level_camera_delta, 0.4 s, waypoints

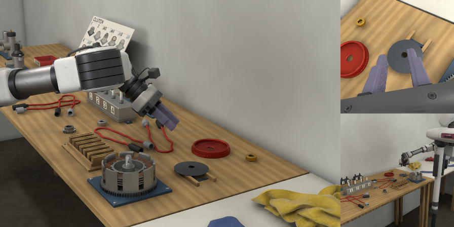R 13 505 1372, 75 64 -16, -22 1 -98, 31. Base. Camera 648, 0 33 94, 100 -1 0

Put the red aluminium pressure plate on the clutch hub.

R563541562513500554491
